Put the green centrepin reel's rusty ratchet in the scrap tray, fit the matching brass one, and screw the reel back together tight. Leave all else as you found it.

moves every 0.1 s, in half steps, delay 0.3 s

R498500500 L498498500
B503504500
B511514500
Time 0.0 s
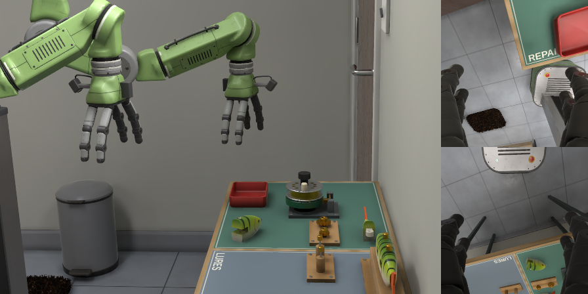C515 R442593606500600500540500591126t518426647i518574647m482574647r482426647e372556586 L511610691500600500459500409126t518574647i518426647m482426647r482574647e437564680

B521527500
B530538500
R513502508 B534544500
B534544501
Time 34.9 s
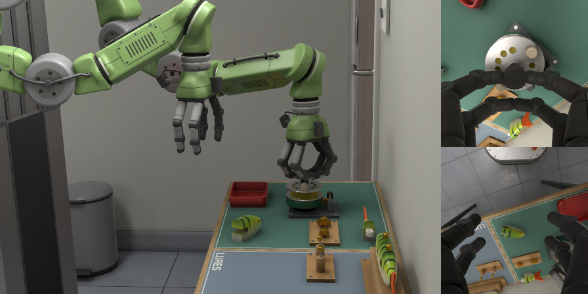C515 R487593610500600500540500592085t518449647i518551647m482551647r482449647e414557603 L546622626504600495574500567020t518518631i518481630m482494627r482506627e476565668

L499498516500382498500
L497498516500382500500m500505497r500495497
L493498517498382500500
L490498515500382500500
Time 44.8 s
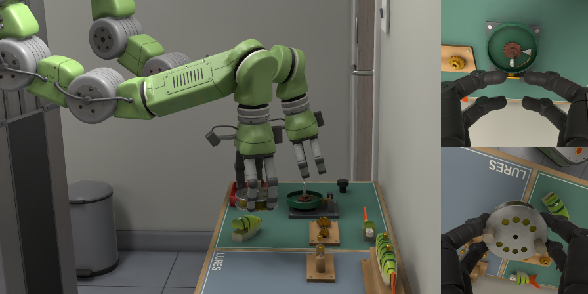C515 R513613573500600500482500598058t519464646i518538647m482539647r482463646e439564590 L548620629525597498511499599020t519518630i518482631m482482631r482518630e467569672

hold
hold
R498498502 L498500502
R500498502
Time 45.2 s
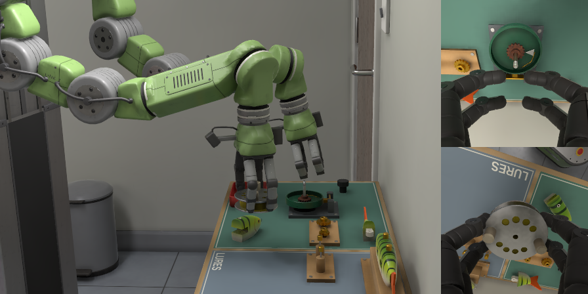C515 R513613573500600500482500598058t519464646i518538647m482539647r482463646e439564590 L548620629525597497512500599020t519518631i518482631m482482631r482518630e467569672

hold
R500498502t499511499i501482497m501480496r501517497
Ri501482497m501480496r501517497
Ri501482497m501480496r501517497
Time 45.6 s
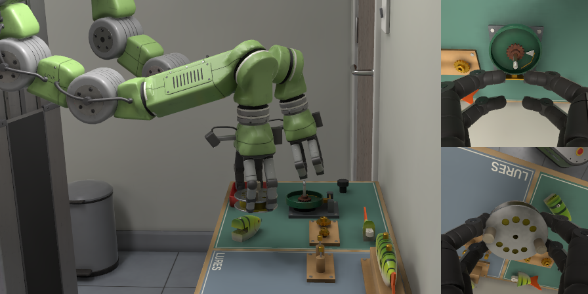C515 R513613573500600500482500598058t519464646i518538647m482539647r482463646e439564591 L548620629525597497512500599020t519518631i518482631m482482631r482518630e467569672

Ri501482496m501480495r501517496 L498504502
Ri501482496m501480495r501517496 L498512502
L498524502
L498536500
L498544502
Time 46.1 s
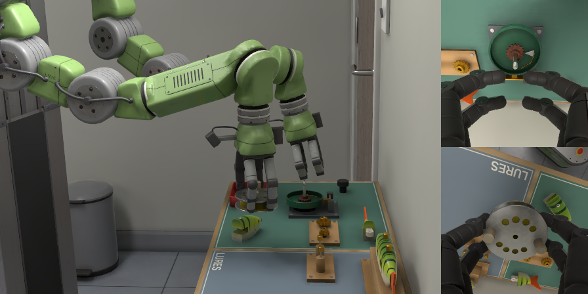C515 R513613573500600500482500598058t519463646i518537646m482539647r482463646e439564591 L548621629525597497512500599020t519518631i518482631m482482631r482518630e467569672

L498544502
L498534500t500494500i500505500m500505500r500495500
L498522500
L498512502i500505500m500505500r500495500
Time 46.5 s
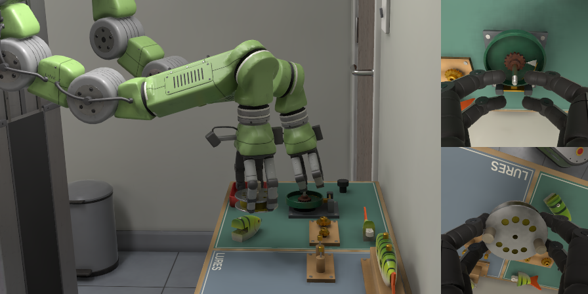C515 R513613573500600500482500598058t519463646i518537646m482539646r482463646e439564591 L548629629524597497512500599020t519518631i518482631m482482631r482518630e467571672

Lt500499500i500505500m500505500r500495500
Lt500502500i500500499m500505500r500495500
Li500500499m500505500r500495500
Lm500505500r500495500
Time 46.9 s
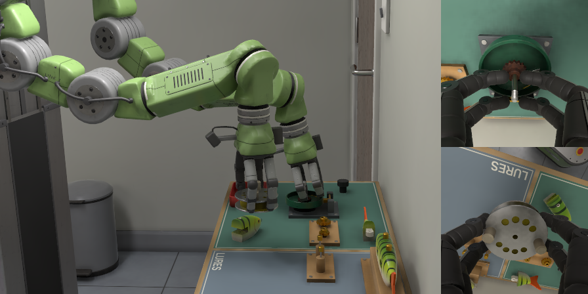C515 R513613573500600500482500598058t519463646i518537646m482539646r482463646e439564591 L548633629525597497512500599011t519513631i518486631m482487631r482513631e467572672

Lm500505500r500495500
Lt500498499i500503499m500502498r500498498
L498498500t500495498i500506497m500505496r500496496
Lt500493497i500510495m500508494r500493494
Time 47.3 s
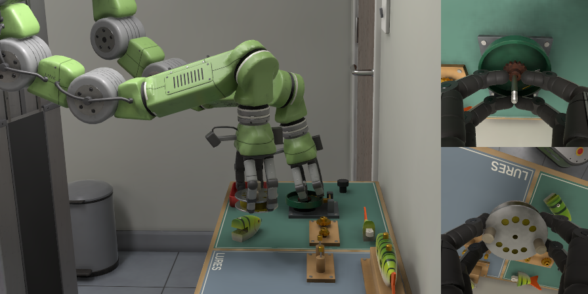C515 R513613573500600500482500598058t519463646i518537646m482539646r482463646e439564591 L548634629525597497512500599013t519515630i518486630m482493631r482507631e466572672

hold
Lt500494497i500509496m500508495r500492496
Lm500508496
L498498502
L498488502
L498474502
L500454500
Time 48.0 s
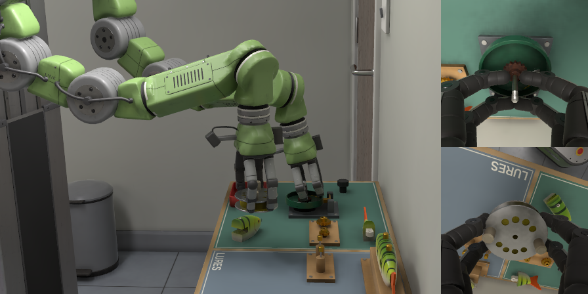C515 R513613573500600500482500598058t519463646i518537646m482539646r482463646e439564591 L548633629525597497512500599010t519513630i518487630m482495630r482506629e466572672

L498438500
L493434503
L484442510
L461468526
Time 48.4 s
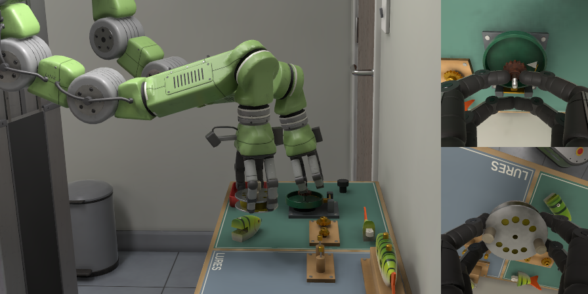C515 R513613573500600500482500598058t519463646i518537646m482539646r482463646e439564591 L548627629525597497512500599009t519512630i518487630m482495630r482506629e466571672

L436496544
L414520557
L403532563
L402536565
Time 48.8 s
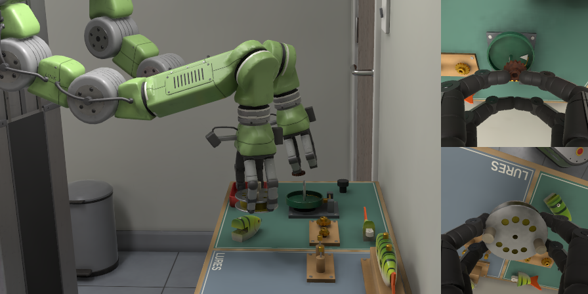C515 R513613573500600500482500598058t519463646i518537646m482539646r482463646e439564591 L543618633525597497512500599009t519512630i518487630m482495630r482506629e464569674

L407534560
L428526547
L450518532
L477510517
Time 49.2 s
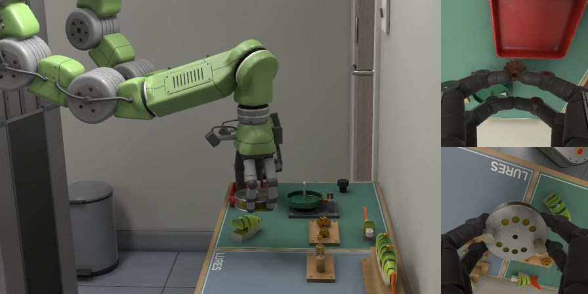C515 R513613573500600500482500598058t519463646i518537646m482539646r482463646e439563591 L522625647525597497512500599009t519512630i518487630m482495630r482506629e440575689

L491504505
hold
hold
hold
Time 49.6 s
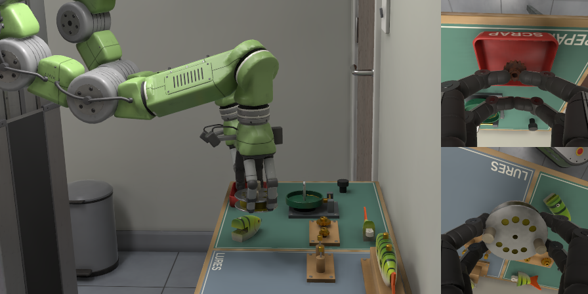C515 R513613573500600500482500598058t519463646i518537646m482539646r482463646e439563590 L515628651525597497512500599009t519512630i518487630m482495630r482506629e434575693

hold
L498510502e502508498
L497522504e500512500
L497538504e498512502
Re502498500 L498544502t500496497i500507496m500506496r500494497e498512502
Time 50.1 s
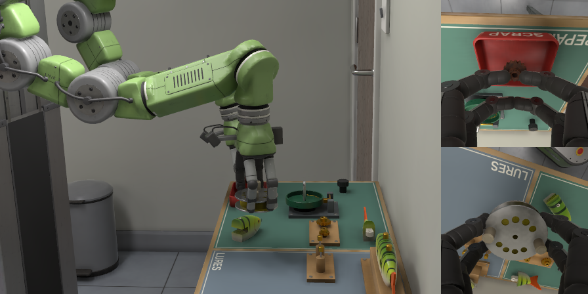C515 R513613573500600500482500598058t519463646i518537646m482539646r482463646e439563591 L515628651525597497512500599009t519512630i518487630m482495630r482506629e434575693

L498538502t500499499i500503499m500502499r500498499
L498520502t500501500i500499500m500499500r500501500
L498508502t500501500i500498500m500499500
Lt500502500i500497500m500498500r500502500
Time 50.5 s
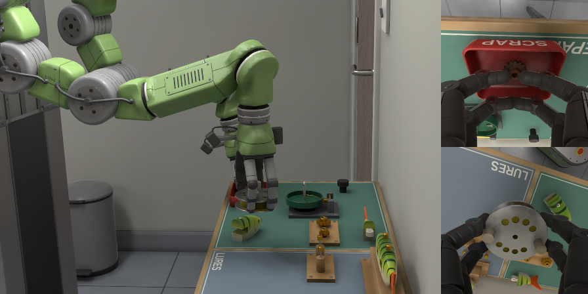C515 R513613573500600500482500598058t519463646i518537646m482539646r482463646e439564591 L515636651525597497512500599009t519513630i518487630m482494630r482506629e433578693

Lt500505500i500494500m500491500r500509500
Lt500503500i500496500m500491500
Li500499500r500507501
hold
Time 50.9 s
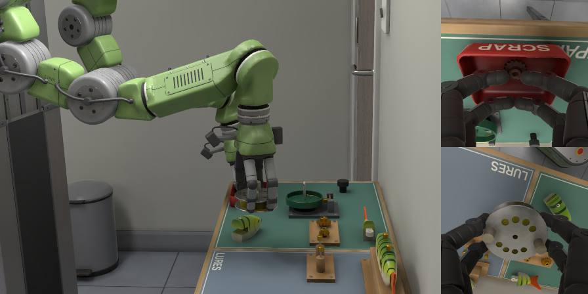C515 R513613573500600500482500598058t519463646i518537646m482539646r482463646e439564591 L515638652525597497512500599013t519514630i518485630m482492630r482508630e433578693

L498496500
L498482500m500499500
L498466500
L503442496
